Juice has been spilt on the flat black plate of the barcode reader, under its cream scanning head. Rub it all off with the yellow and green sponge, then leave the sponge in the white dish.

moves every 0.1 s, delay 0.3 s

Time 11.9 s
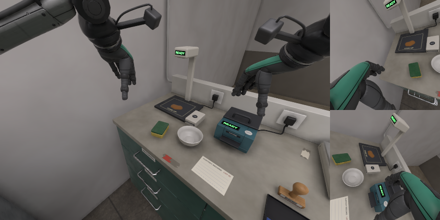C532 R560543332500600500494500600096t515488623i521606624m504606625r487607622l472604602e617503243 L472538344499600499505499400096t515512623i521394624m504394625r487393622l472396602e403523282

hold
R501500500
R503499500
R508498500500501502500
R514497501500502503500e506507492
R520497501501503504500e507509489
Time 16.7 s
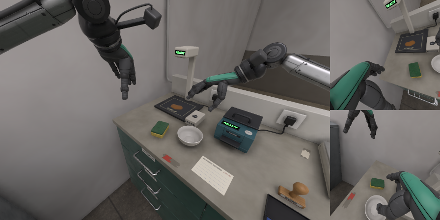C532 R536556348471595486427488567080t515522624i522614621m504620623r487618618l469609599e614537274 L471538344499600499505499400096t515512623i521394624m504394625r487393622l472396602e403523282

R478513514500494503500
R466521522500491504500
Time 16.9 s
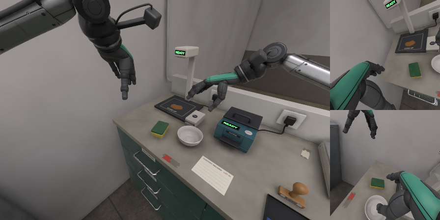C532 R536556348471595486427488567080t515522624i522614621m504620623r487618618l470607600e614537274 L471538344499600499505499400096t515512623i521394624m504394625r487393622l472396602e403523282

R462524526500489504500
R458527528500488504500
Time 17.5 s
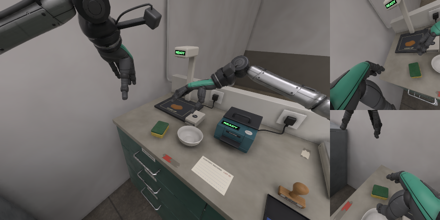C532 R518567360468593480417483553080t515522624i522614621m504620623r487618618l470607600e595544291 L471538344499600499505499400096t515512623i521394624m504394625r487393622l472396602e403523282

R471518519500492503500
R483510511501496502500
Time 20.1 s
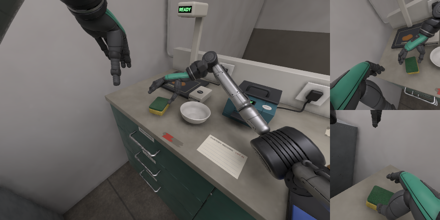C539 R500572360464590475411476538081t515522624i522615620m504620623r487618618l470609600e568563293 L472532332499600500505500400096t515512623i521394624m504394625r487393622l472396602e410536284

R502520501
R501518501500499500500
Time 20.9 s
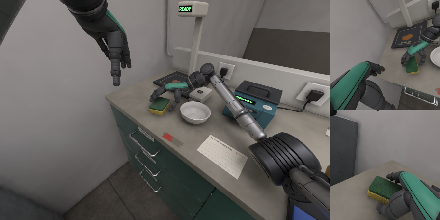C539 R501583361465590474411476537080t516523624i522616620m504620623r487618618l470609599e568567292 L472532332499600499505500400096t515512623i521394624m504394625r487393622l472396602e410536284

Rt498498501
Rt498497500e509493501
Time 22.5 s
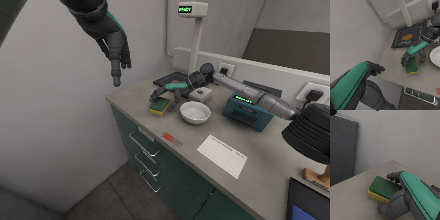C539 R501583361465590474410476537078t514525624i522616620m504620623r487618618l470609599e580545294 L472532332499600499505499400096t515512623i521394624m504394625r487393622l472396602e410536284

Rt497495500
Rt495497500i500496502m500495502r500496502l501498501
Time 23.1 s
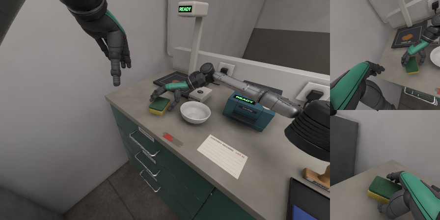C539 R500583361465590474410476537076t513525624i522614621m504618624r487616618l470607601e580545294 L472532332499600499505500400096t515512623i521394624m504394625r487393622l472396602e410536284

Rt503509500i500495502m500492500r500494500
Rt508507500i500492502m500492499r500494500
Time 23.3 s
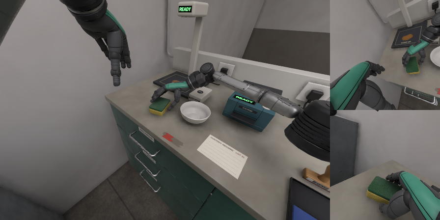C539 R501583361465590474410476537062t506531623i521609623m504606626r487607622l471600605e580545294 L472532332499600499505500400096t515512623i521394624m504394625r487393622l472396602e410536284

Rt513507500m500493499r500494500
Rt515507500i500498500r500494500
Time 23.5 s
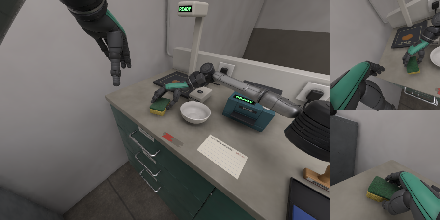C539 R500583361465590474411476537052t505537624i522606624m504602626r487602622l472597606e580545294 L472532332499600499505499400096t515512623i521394624m504394625r487393622l472396602e410536284

Rt507508499i500496500r500495500
Rt501508499i500494501
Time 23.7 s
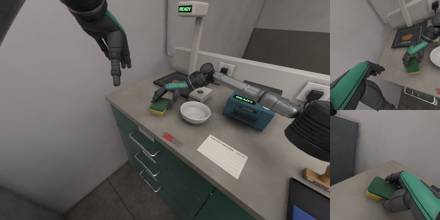C539 R500583361465590474411476537050t509537625i521603625m504600626r487601622l472597606e580546294 L472532332499600499505499400096t515512623i521394624m504394625r487393622l472396602e410536284

Rt497507498i500493501
Rt497507498i500493501
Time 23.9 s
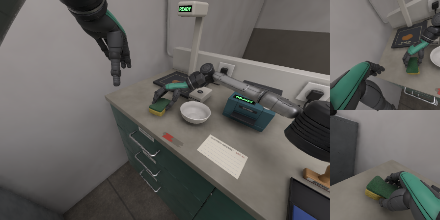C539 R501583361465590474411476537048t519538626i521603624m504598625r487597622l473596607e580546294 L472532332499600499505499400096t515512623i521394624m504394625r487393622l472396602e410536284

hold
hold
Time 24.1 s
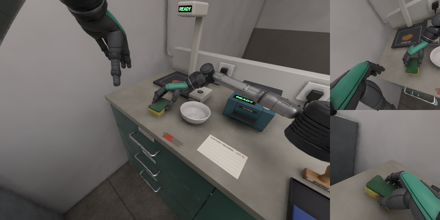C539 R500583361465590474411476537046t518538626i521601625m504598625r487597621l473596607e580546294 L472532332499600499505499400096t515512623i521394624m504394625r487393622l472396602e410536284

R500498500
R501487502500502500500
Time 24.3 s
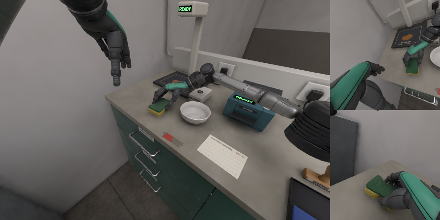C539 R500583361465590474411476537045t517538626i521599625m504598625r487597621l473596607e580546294 L472532332499600499505499400096t515512623i521394624m504394625r487393622l472396602e410536284

R502473506500505500500
R505463513500510500500
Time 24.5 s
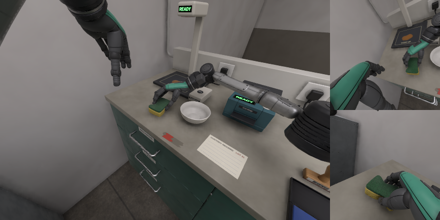C539 R500583361465590474411476537045t516538626i521598625m504598625r487597621l473596607e580545294 L472532332499600499505499400096t515512623i521394624m504394625r487393622l472396602e410536284

R507463518501514500500e506479499
R509473522501517500500e508482497
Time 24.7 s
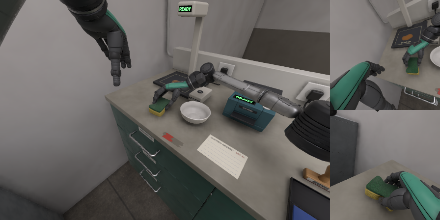C539 R501580361464590475411476539045t516538626i521598625m504597625r487597621l473596607e581544294 L472532332499600499505499400096t515512623i521394624m504394625r487393622l472396602e410536284

R510483524501519501500e508487497
R510493525501519501500
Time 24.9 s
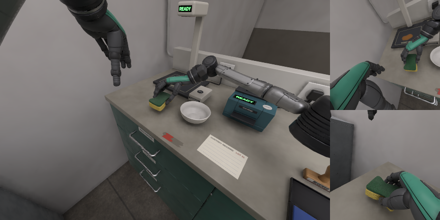C539 R502573365463590477414476546044t516538626i521598625m504597625r487597621l473596607e582540294 L472532332499600499505499400096t515512623i521394624m504394625r487393622l472396602e410536284

R510495526502519501500
R510499525501519500500
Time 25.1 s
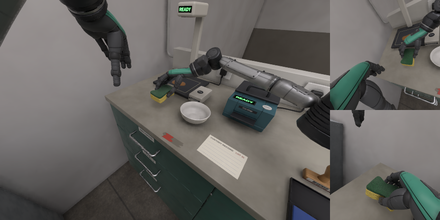C539 R503568370460590483421475556044t516538626i521598625m504597625r487597621l473596607e584537294 L472532332499600499505500400096t515512623i521394624m504394625r487393622l472396602e410536284

R510499525501520500500
R509500525501520500500
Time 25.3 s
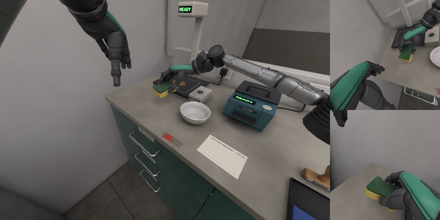C539 R506567376457590491431474568044t516538626i521598625m504597625r487597621l473596607e585536293 L472533332499600499505499400096t515512623i521394624m504394625r487393622l472396602e410536284

R509500525502519500500
R509499525502519500500
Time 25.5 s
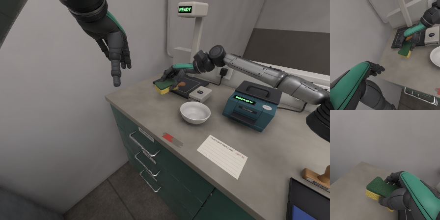C539 R508567382456590497441474576044t516538626i521598625m504597625r487597621l473596607e585535293 L472533332499600499505499400096t515512623i521394624m504394625r487393622l472396602e410536284

R509500525502519500500e494485501
R509500525502520501500e491483502
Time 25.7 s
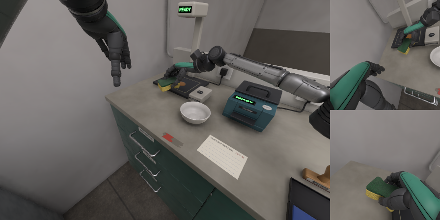C539 R510567387456590504452473583044t516538626i521598625m504597625r487597621l473596607e585533293 L472533332499600499505499400096t515512623i521394624m504394625r487393622l472396602e410536284

R509500525501520501500e487484503
R509499525501519501500e483485504
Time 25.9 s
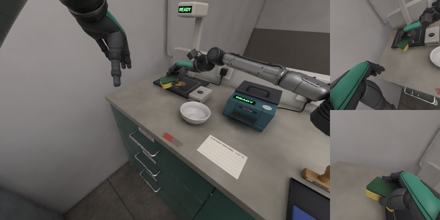C539 R511567393457590510463472589044t516538626i521598625m504597625r487597621l473596607e583530293 L472532332499600499505499400096t515512623i521394624m504394625r487393622l472396602e410536284

R509501525501519500500e479488505
R509504525501520500500e476490505
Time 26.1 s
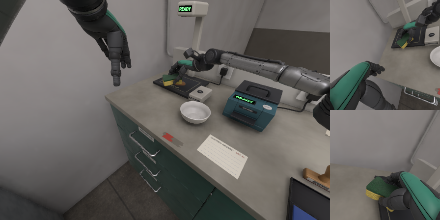C539 R513567397458589515473471592044t516538626i521598625m504597625r487597621l473596607e581527294 L472532332499600499505499400096t515512623i521394624m504394625r487393622l472396602e410536284

R508507525502520500500e472494507
R508515524502519500500e470502507
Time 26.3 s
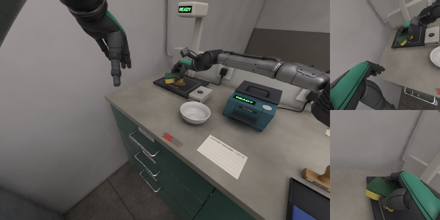C539 R515567402460589521485471595044t516538626i521598625m504597625r487597621l473596607e577525295 L472532332499600499505499400096t515512623i521394624m504394625r487393622l472396602e410536284

R507522523501517500500e470514507
R505525517501513500500e477519506
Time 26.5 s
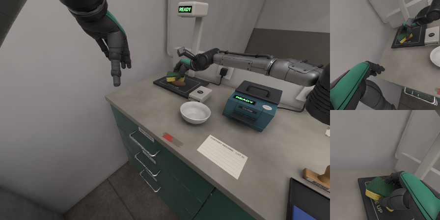C539 R517568407463589527498470596044t516538626i521598625m504597625r487597621l473596607e572524296 L472533332499600499505499400096t515512623i521394624m504394625r487393622l472396602e410536284

R503523510501508500500
R502513505500504500500
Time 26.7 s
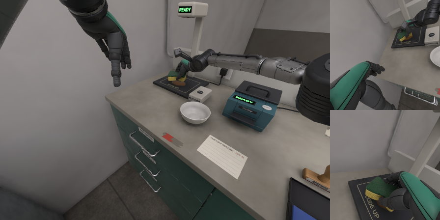C539 R518572412466588532510469595044t516538626i521598625m504597625r487597621l473596607e566526297 L472533332499600499505499400096t515512623i521394624m504394625r487393622l472396602e410536284

hold
R500501499
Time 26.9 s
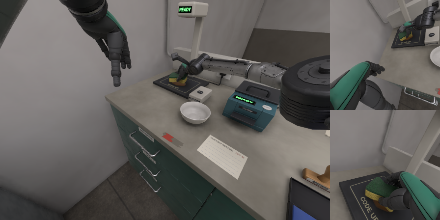C539 R519577416469588536518469593044t516538626i521598625m504597625r487597621l473596607e563529298 L472533332499600499505499400096t515512623i521394624m504394625r487393622l472396602e410536284

hold
hold
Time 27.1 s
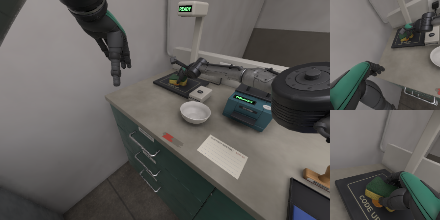C539 R520578416470588536520469593044t516538626i521598625m504597625r487597621l473596607e562531298 L472532332499600499505499400096t515512623i521394624m504394625r487393622l472396602e410536284

hold
R500500496
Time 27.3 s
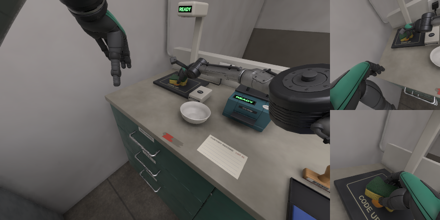C539 R520579416470588536520469593044t516538626i521598625m504597625r487597621l473596607e562530298 L472532332499600499505499400096t515512623i521394624m504394625r487393622l472396602e410536284

R501500490
R506501490
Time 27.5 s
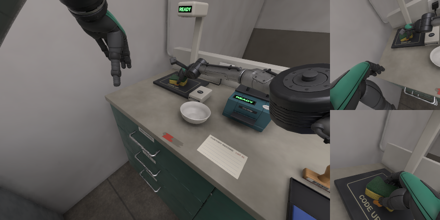C539 R520579416470588536520469593044t516538626i521598625m504597625r487597621l473596607e562530298 L472532332499600499505499400096t515512623i521394624m504394625r487393622l472396602e410536284

R514502497
R514502508500500500500
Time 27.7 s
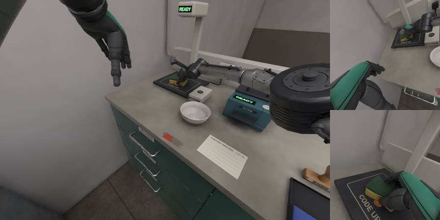C539 R520579415470588536520469593044t516538626i521598625m504597625r487597621l473596607e564529298 L472533332499600499505499400096t515512623i521394624m504394625r487393622l472396602e410536284

R507502518
R495503518
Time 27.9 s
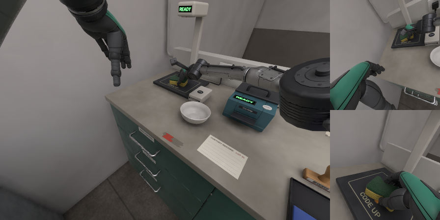C539 R522579414470588536520469593044t516538626i521598625m504597625r487597622l473596607e567528298 L472532332499600499505499400096t515512623i521394624m504394625r487393622l472396602e410536284

R485503511
R479503502
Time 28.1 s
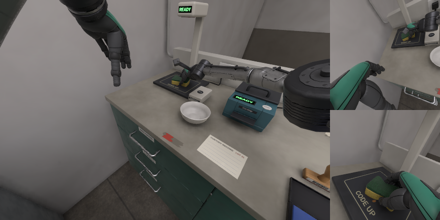C539 R524579417470588536520469593044t516538626i521598625m504597625r487597622l473596607e564531298 L472532332499600499505500400096t515512623i521394624m504394625r487393622l472396602e410536284

R476502497t499506499
R482502491
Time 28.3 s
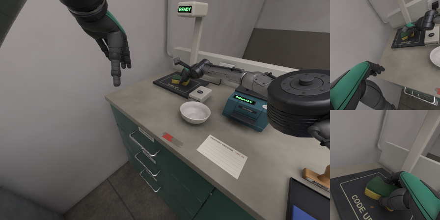C539 R523579419470588536520469593044t516539626i521598625m504597625r487597622l473596607e558535299 L472532332499600499505499400096t515512623i521394624m504394625r487393622l472396602e410536284

R490502483
R503502479
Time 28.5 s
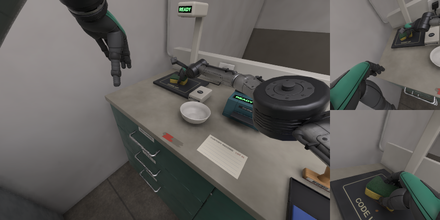C539 R518579419470588536520469593043t515540625i521598625m504597625r487597621l473596607e555536299 L472532332499600499505500400096t515512623i521394624m504394625r487393622l472396602e410536284

R514502482t500505499
R521502492t501507498
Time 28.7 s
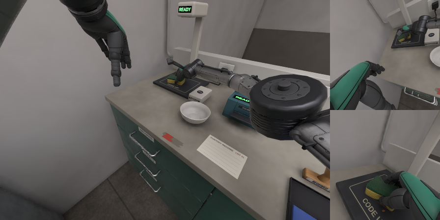C539 R515579416470588537520468593042t515541626i521598625m504598625r487597621l473596607e558532299 L472533332499600499505499400096t515512623i521394624m504394625r487393622l472396602e410536284

R523502503t502509498
R517502514t502510498
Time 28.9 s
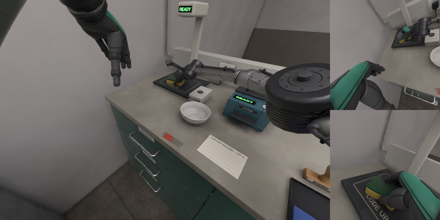C539 R516579413470588537520468593042t516541626i521598625m504597625r487597621l473596607e565528298 L472533332499600499505499400096t515512623i521394624m504394625r487393622l472396602e410536284

R508501521t501510498
R496502519t501510497
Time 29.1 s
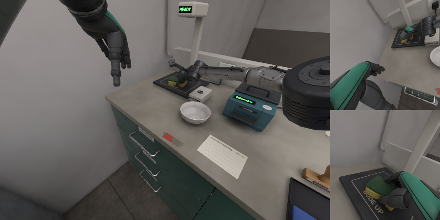C539 R521580413470588537520468593042t517541626i521598625m504597625r487597621l473596607e567528298 L472532332499600499505500400096t515512623i521394624m504394625r487393622l472396602e410536284

R486502511t501510497
R479502502
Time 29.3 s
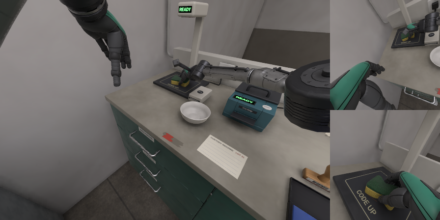C539 R524580416470588536520469593042t519541626i521598625m504597625r487597622l473596607e564532298 L472532332499600499505500400096t515512623i521394624m504394625r487393622l472396602e410536284

R477501497
R482501490i500496501
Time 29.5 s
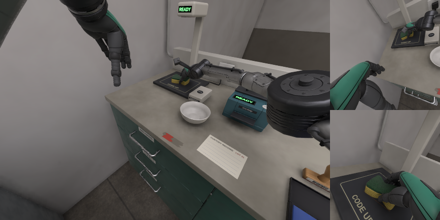C539 R523580419470588536520469593040t519543626i521598625m504597625r487597621l473596607e557536299 L472532332499600499505499400096t515512623i521394624m504394625r487393622l472396602e410536284

R490501482
R503502479
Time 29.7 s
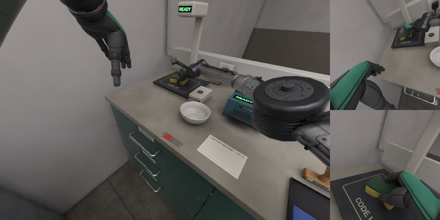C539 R518580419470588536520469593039t519544626i521599625m504598625r487597621l473596607e555536299 L472532332499600499505499400096t515512623i521394624m504394625r487393622l472396602e410536284

R515502483
R517501489t500507498
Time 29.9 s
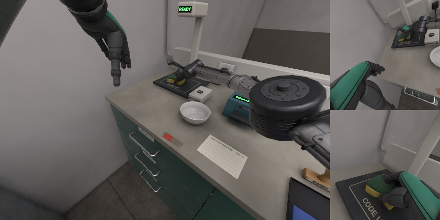C539 R515580416470588537520468593040t520544625i521600624m504598625r487597621l473596607e559532299 L472532332499600499505499400096t515512623i521394624m504394625r487393622l472396602e410536284

R511501495
hold
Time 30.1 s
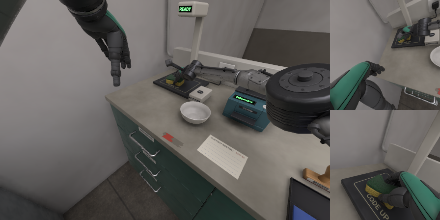C539 R517580413470588537520468593040t520544625i521600624m504598625r487597621l473596607e565528298 L472532332499600499505499400096t515512623i521394624m504394625r487393622l472396602e410536284

hold
hold
